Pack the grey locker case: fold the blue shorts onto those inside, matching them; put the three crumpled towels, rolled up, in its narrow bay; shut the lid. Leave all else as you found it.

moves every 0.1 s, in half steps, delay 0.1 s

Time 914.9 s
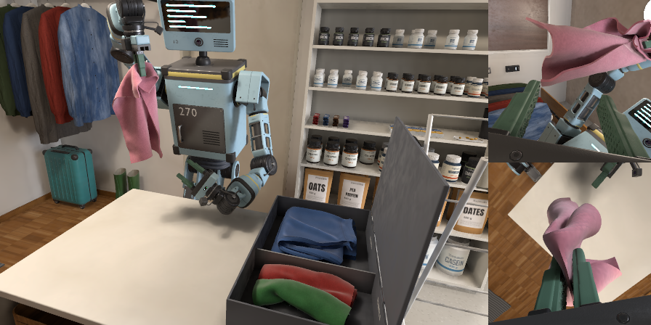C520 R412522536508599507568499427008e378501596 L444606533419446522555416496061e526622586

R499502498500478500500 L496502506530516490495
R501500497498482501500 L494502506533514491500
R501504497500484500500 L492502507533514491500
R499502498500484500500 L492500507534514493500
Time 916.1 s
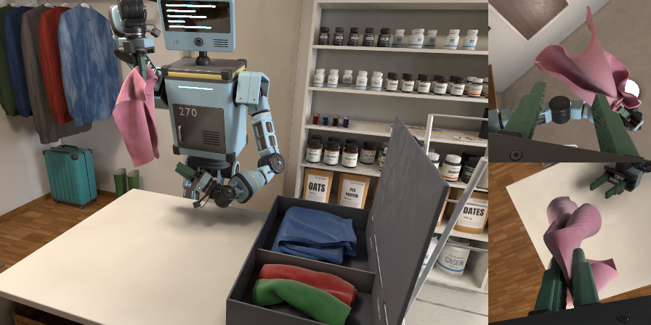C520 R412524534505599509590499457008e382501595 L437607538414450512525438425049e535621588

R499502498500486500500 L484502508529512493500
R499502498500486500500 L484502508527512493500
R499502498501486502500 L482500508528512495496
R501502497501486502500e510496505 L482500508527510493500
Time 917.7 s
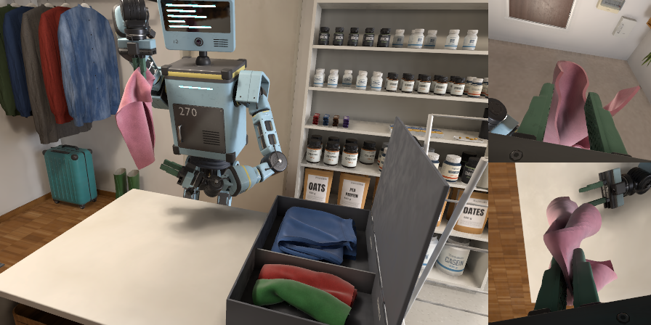C520 R412525533501599510599500490008e387501595 L422607545408460505491507401034e536617583

hold
hold
hold
hold
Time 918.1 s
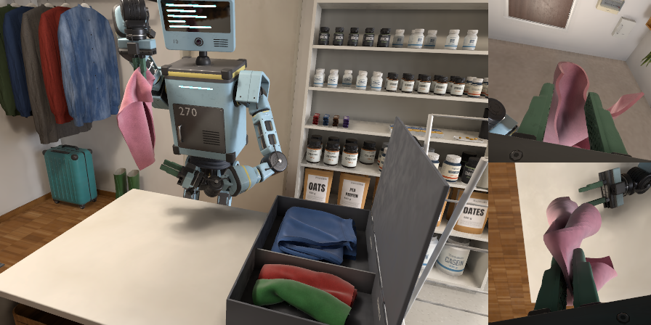C520 R412525533501599510599500490008e387501594 L422607545408461505491508401034e536618583

hold
hold
hold
hold
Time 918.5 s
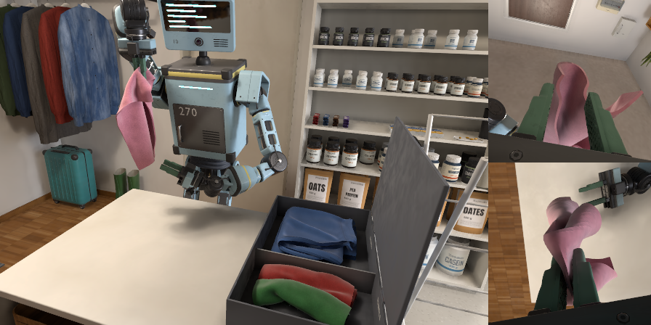C520 R412525533501599510599500490008e387501594 L422607545408461505491508401034e536618583

hold
hold
hold
hold
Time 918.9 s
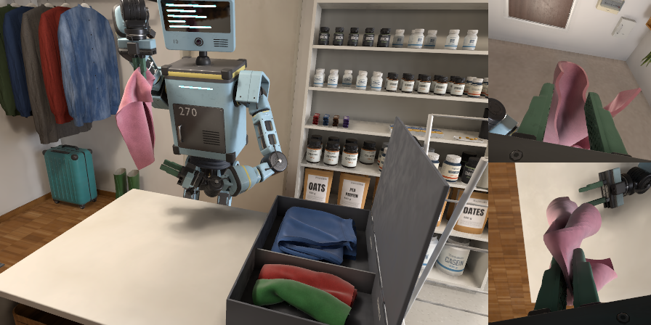C520 R412525533501599510599500490008e387501594 L422607545408461505491508401034e536618583

hold
hold
hold
hold
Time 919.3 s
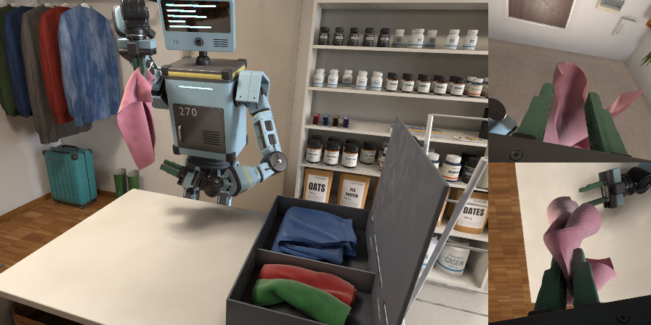C520 R412525533501599510599500490008e387501594 L422607545408461505491508401034e536618583

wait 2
L492494507
L482488514500500500497
L471482516
L464480512
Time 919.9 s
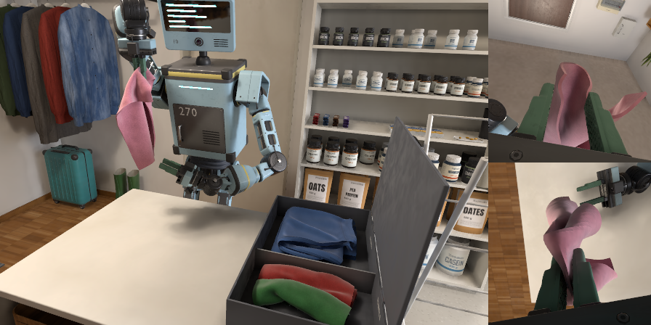C520 R412525533501599510599500490008e387501594 L420606546408460505491508401034e536618583

L461480509
L460480505
L459480503
L459482503499500498496
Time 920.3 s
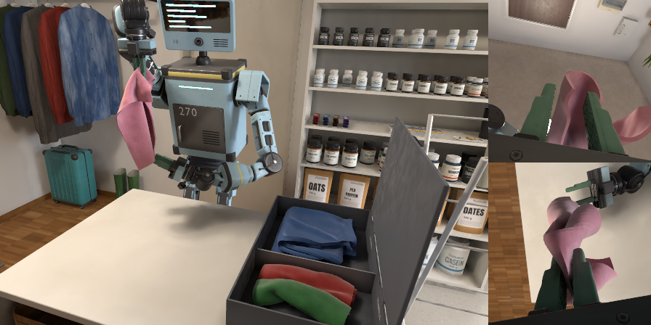C520 R412525533501599510599500490008e387501594 L412601548408460505491508401031e530618581

L465486501
L473488501
L485494501
hold
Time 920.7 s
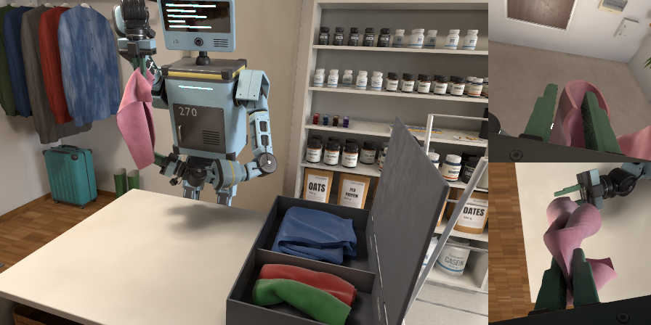C520 R412525533501599510599500490008e387501594 L404598548408461505491507401027e524618579

hold
L500500500500500500488
hold
hold
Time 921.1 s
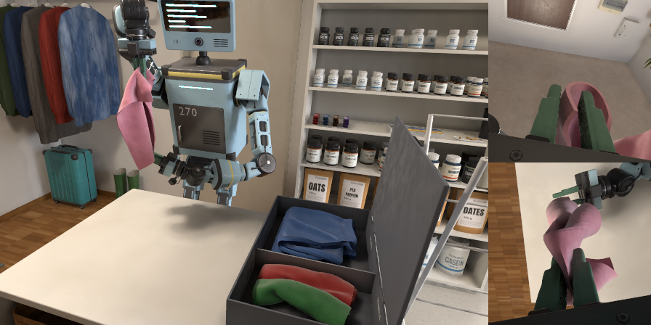C520 R412525533501599510599500490008e387501594 L404598548408461505491507401014e524618578

hold
L500500500500500500493
L500500500500500500493
L500500500500500500495
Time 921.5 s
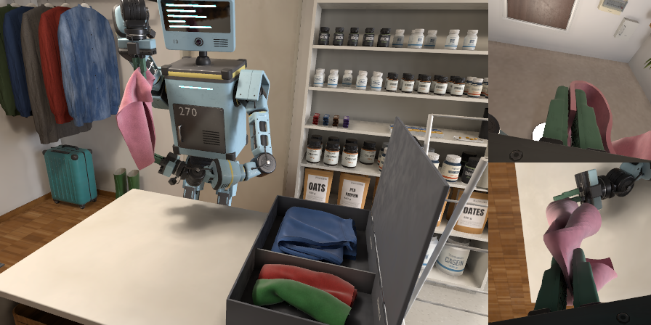C520 R412525533501599510599500490008e387501594 L404598548408461505491507401005e524618578

hold
hold
hold
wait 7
R493504504505508496500 L511488494499500496500
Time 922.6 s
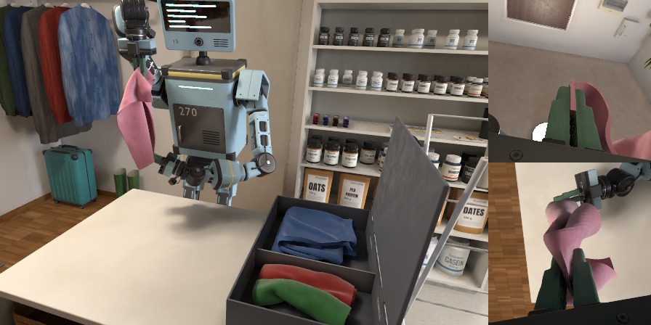C520 R412525533501599510599500490008e387501594 L404598548408461505491507401003e524618578

R486508509509518495500e484500501 L519478487499502490500
R483512512511522494500e476498504 L522474484498502488500
R485512511511524494500e475502502 L522474484496502489500
R485510511512524492500e476504504 L521472487494502489500
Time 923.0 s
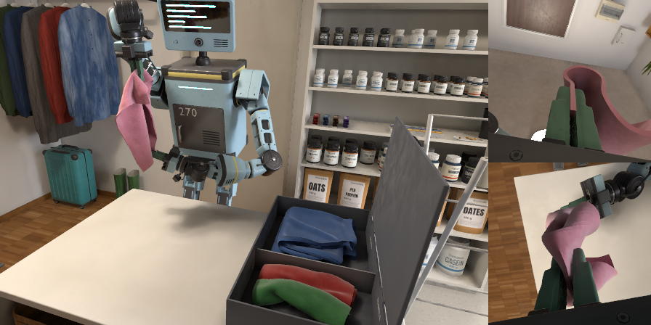C520 R410527535506599516597497476008e384501595 L408594546406467507491507401003e529613573

R484514509512526492500e473506501 L521474487496502489500
R484514509513528494500e470510499 L520474485496502489500
R485514511513528494500 L520470485496502489500
R487514511512528492500 L521468487496502489500
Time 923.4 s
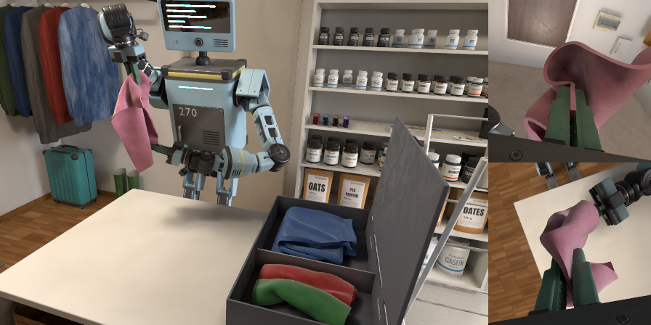C520 R406530537515596523590496458008e378503595 L412588542403476509490504401003e536604566

R487516511512528492500 L521470487496504487500
R489518510512530492500 L521468487496504487500
R488520508515530493500 L520466485495502485500
R488520508515530493500 L517466486495502485500
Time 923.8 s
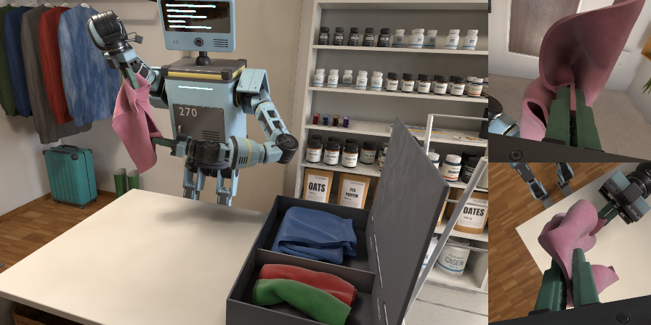C520 R403534540526593527579496439008e369505596 L417581539402486511488503401003e543592558

R490520509514532491500 L517464486495502485500
R490522509514534491500 L516464491495504485500
R492522507513532489500 L514464491494504483500
R496522506511530484500e455512517 L511464490495504478500
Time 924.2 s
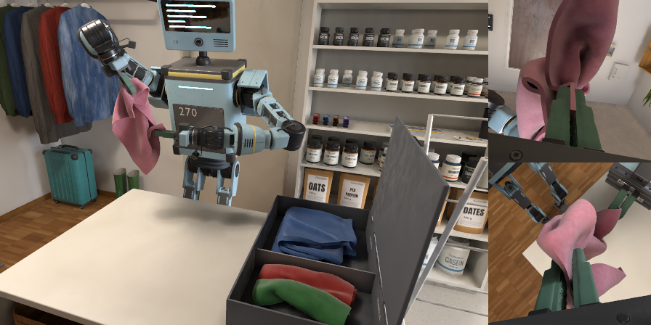C520 R401538541539587529562499422008e361508598 L420573537401498514486501401003e548576552

R497524505510530478500 L511464490495506472500
R496526506509528476500 L512462492494506468500
R496528506508528474500 L511464490493504466500
R497526505506530475500 L511462490493504466500e492400496
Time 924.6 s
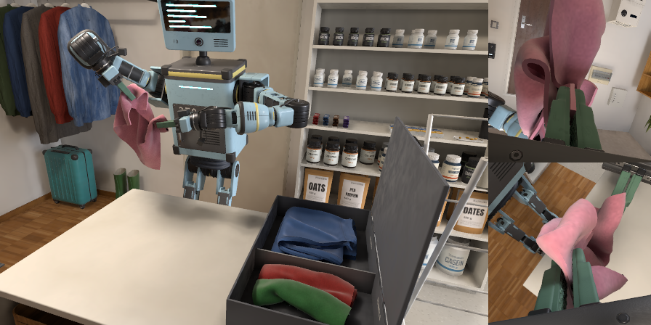C520 R400544542558578526544497410008e350512602 L423565535403520517483500401003e550553548

R499528503507530477500 L512462492493506466500e488410502
R499530503507528477500 L511464494494506468500
R499528503506528475500 L511460494492506469500
R499530503507526477500 L509468495494506468500
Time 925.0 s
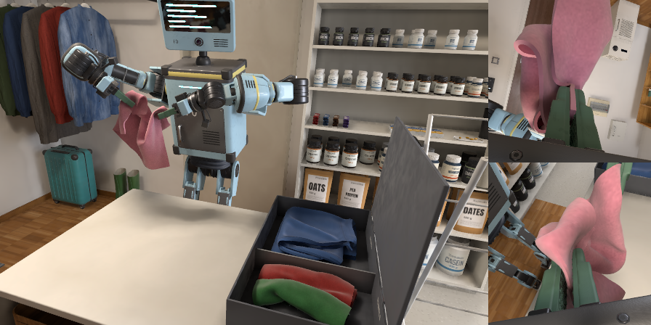C520 R400550543575564515523496403008e338518609 L425557532412544518480500402003e547533548

R500528500507526477500 L507466496494504470500
R502528499507526477500e465528528 L506466498493504471500
R503528501507526477500 L506468500493504471500
R504526501503522478500 L504472501495504472500
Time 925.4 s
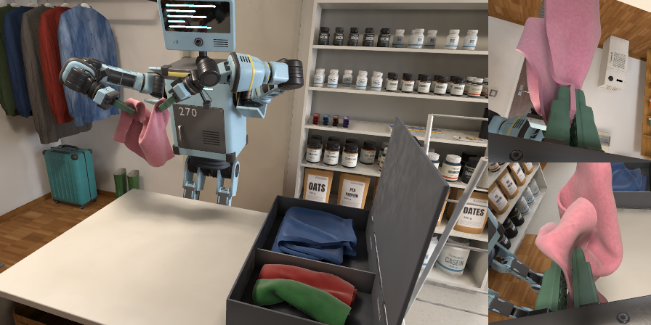C520 R400557543587549503504499400008e329526615 L427550531425564518477500403003e542519550

R506524498496520476500 L503470501493506473500
R507526496496518474500 L501474502491506473500
R509526495496518476500 L499474503492504475500
R511524496496518476500 L499476504494504475500
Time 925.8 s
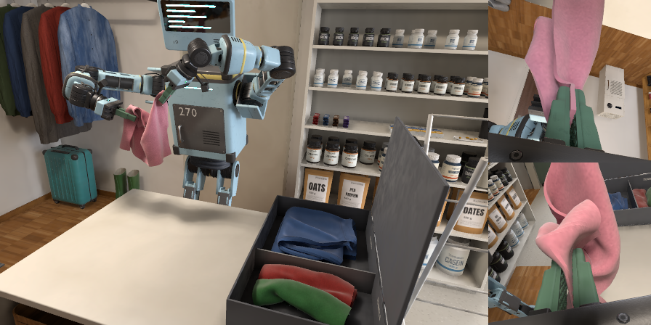C520 R401562543594532489489499401008e323535621 L428544531440578516474500404003e533508552

R511524496496516476500 L499476504494504475500
R511524496497516478500 L497476505493504477500
R511524494495516478500 L497476505493504477500
R511524494495516478500 L497478505493504477500
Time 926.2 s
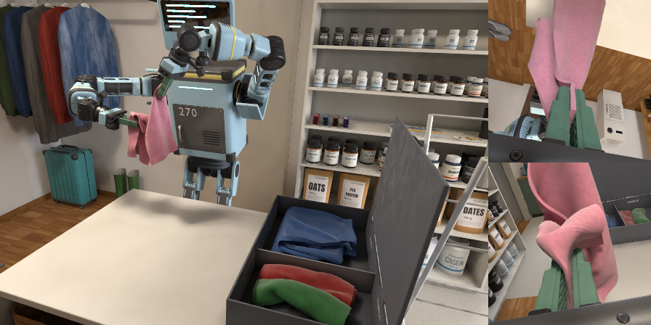C520 R404568542596515477477499403008e320546624 L428539532456589513471500404003e524500555

R511522496498516480500 L497480503493504479500
R508514498498510488500 L497488503
L499496503499502496500
L502500499
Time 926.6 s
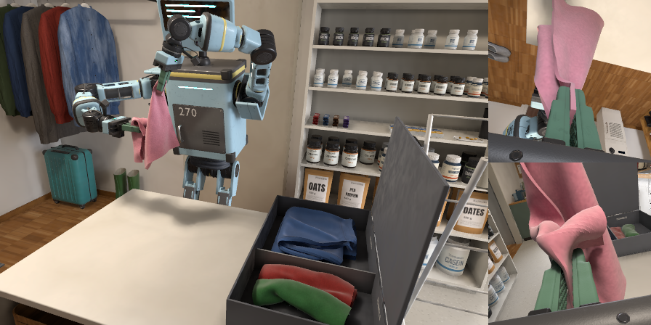C520 R406572541595504469469500405008e319556627 L427535533467594510469500405003e516496558

hold
hold
hold
hold
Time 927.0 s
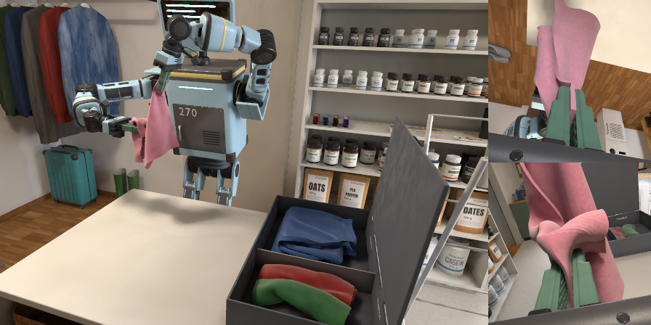C520 R406572541595504469469500405008e319556626 L427535533467594510469500405003e515496558

hold
R499500498500500500522
R499500498499500498537 L500502500502500499500
hold
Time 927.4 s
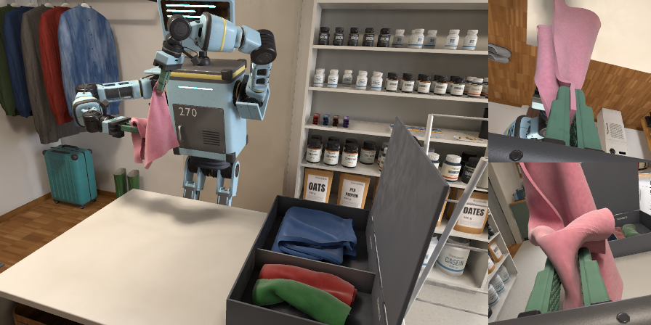C520 R406572541595504469469500405026e319556626 L427535533467594511469500405003e515496558

hold
hold
R499500503500500500503
R491502505499500496500
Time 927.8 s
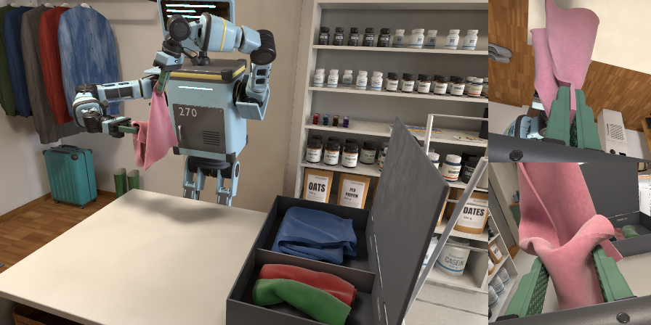C520 R406572541595503469469500405048e319556626 L427536533468594511469501405003e515496558

R480506509498500492504 L500500500498502501500
R474508511496500489500 L498498501497510497500
R472508511496500489503e495516516 L497496503494518494500
R472510511496500489500 L497498503491520492500
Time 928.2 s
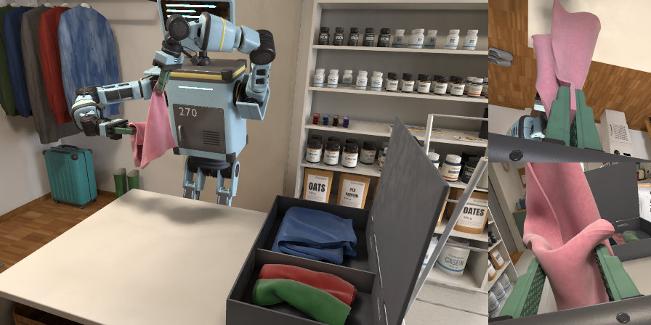C520 R402573543595496469469500405055e318559629 L427535533469595511465500406003e515496558

R474510511496500489504 L497498503491522490500
R474512511496500487500 L497498503492522490500
R472514511495500485504 L497496503491522492500
R472516511495500485500 L499498503491522492500
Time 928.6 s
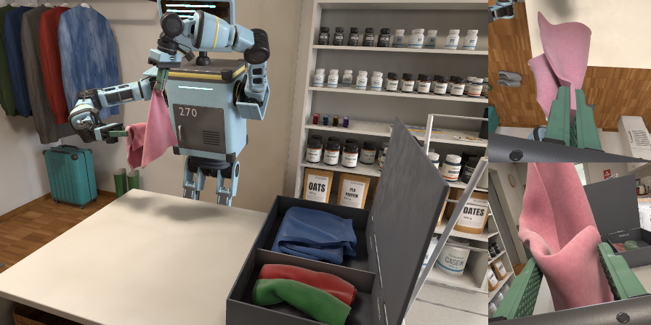C520 R396575545594486469469500405063e317564633 L426535533478597509450497413003e509495558

R472518511494500483504 L499496503491522490500
R472520511493500479500 L498498501491524490500
R470524512493500477504 L498498501491524490500
R468524513493500477500 L499498503492524490500
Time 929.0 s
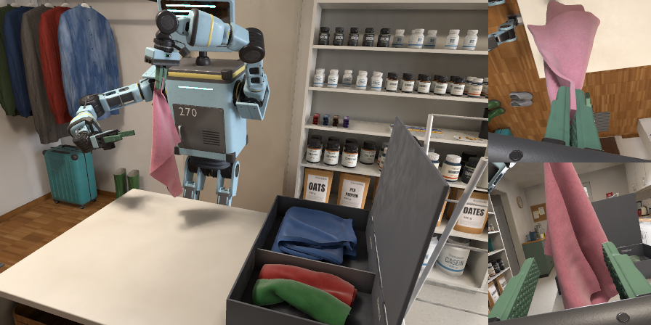C520 R389580548591472470469500405071e318570635 L426534534486599506435495424003e505495559

R470526512493502477504 L499496503491524490500
R473526513493502477500 L499496503491524490500
R477526512493500477503e517530494 L500498500491524490500e482492510
R482526508493500479500 L500498500491524490500
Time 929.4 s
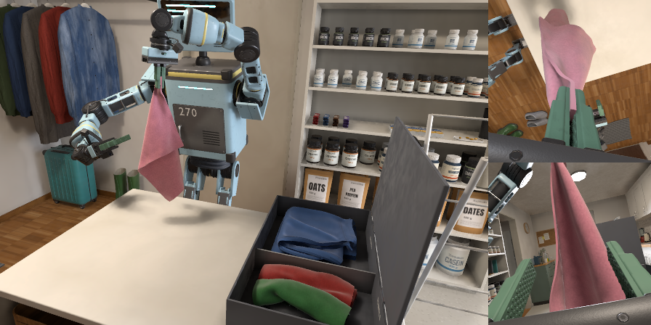C520 R382585550584455471468500405078e320579637 L426533534494600501422496437003e501494560

R485524505493500479500 L502498499491526490500
R490522503493500479500 L502500499491526490500
R498518501493502479500 L502500499491526490500
R508516498493502479500 L502498499491528490500
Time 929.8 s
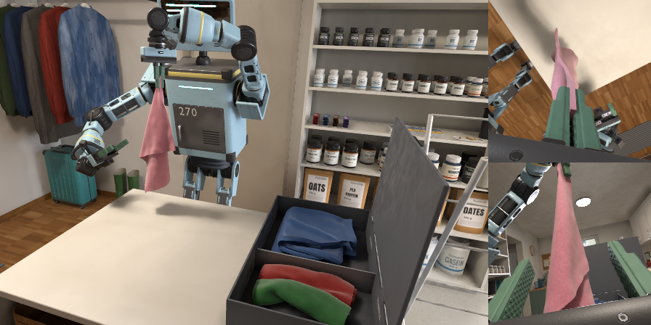C520 R379590551576441474467500405078e325586634 L426533534500600495412498453003e498493562

R515514493493502479503 L500500500492530494500
R520514491493502479500 L500500500493530498500
R522512491494502481500 L501500497496530499500
R515508495496500489500 L501500497496532501500
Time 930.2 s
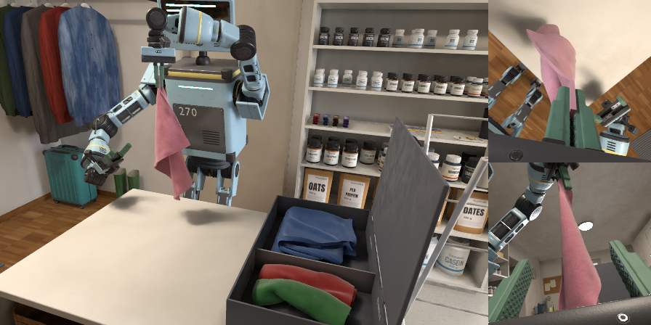C520 R383594550565428476466500406081e332594630 L426533534502599489403499474003e498492562

L500500500496534501500
R498500501499500498500 L499500503494534502500
L499500503494534502500
L500498500496532501500
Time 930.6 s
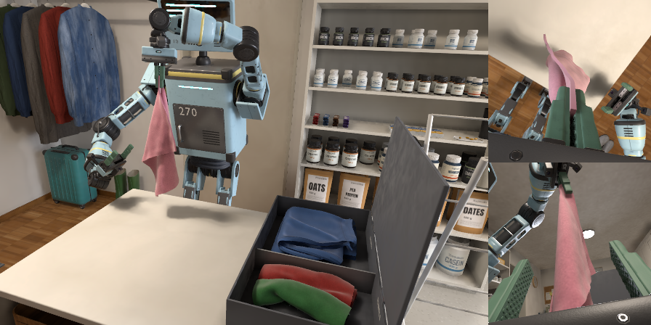C520 R384594550562425477466500406081e335597629 L426533534498599485400498499003e501493561

L500500500496532501500
L500500500496534501500
L500500500496536499500
L500500500496534499500
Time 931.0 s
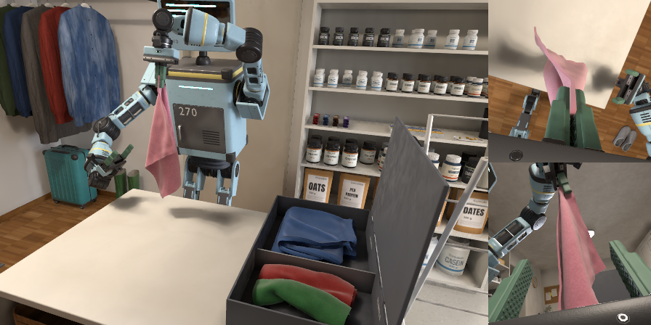C520 R384594550562425477466500406081e336597629 L426533534493598484403498525003e504495559

L500500500494534502500e513502496
L502500499494536502500
L502498499496536501500
L500500500496534501500
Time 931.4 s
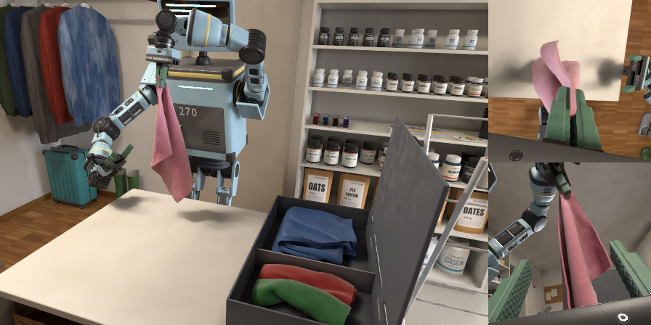C520 R384594550562425477466500406081e335597629 L426533534488598483413499549003e507496558

L500500500494534502500
L500500500495534504500
L500498500496532506500
L500498500494530508500
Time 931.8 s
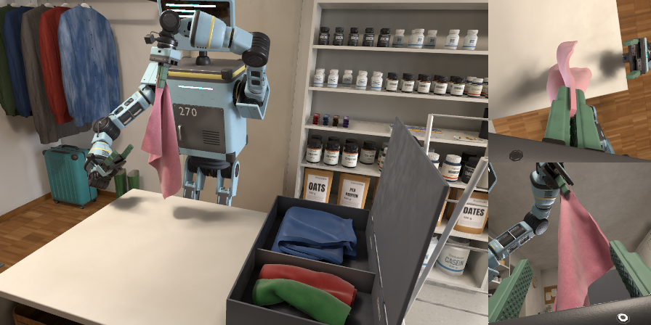C520 R384594550562425477466500406081e335597629 L426533534482597483428499570003e510498556

L498498501494530513500
L500500500493530517500
L500500500495526516500
L501500497497516509500
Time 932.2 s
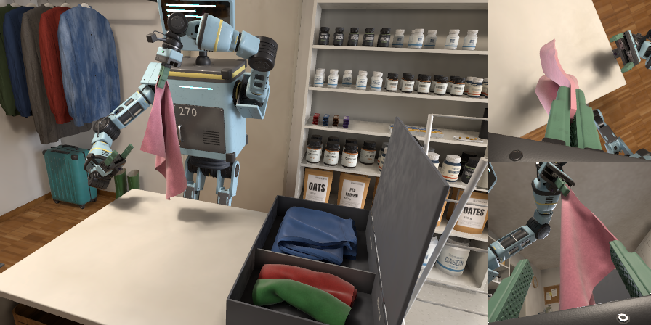C520 R384594550562425477466500406081e335597629 L426533534469594484446496584003e516502553

hold
L498500501
R500500500
hold
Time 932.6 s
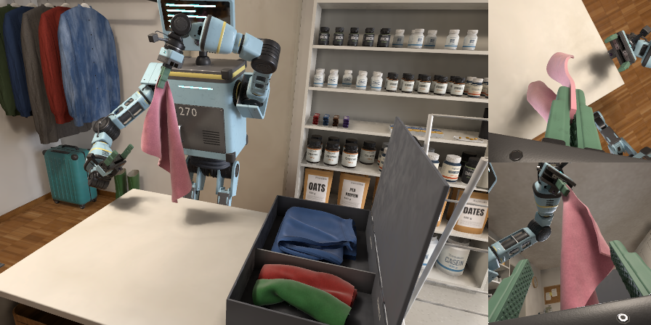C520 R384594550562425477466500406081e335597629 L426533533466593485450496586003e519503552

hold
hold
hold
hold
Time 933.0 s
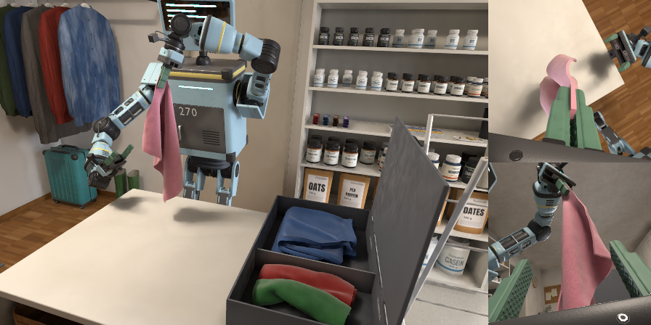C520 R384594550562425477466500406081e336597629 L426533533466593485450496586003e519503552

hold
hold
hold
hold
